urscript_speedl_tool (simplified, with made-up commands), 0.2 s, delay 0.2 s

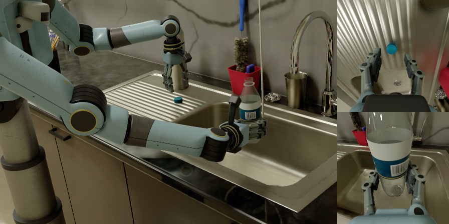R 173 597 1187, 54 20 81, 83 0 -55, 51. L -37 635 1632, 0 100 0, 88 0 48, 54. Camera 698, -5 41 91, 99 11 0

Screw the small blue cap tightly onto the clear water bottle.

right: speedl(in_tool([-0.003, -0.002, -0.001, 0.00, 0.00, 0.00]), a=5)
right: rq_move(148)
left: speedl(in_tool([-0.002, -0.006, 0.062, 0.00, 0.00, 0.00]), a=5)
left: rq_move(131)
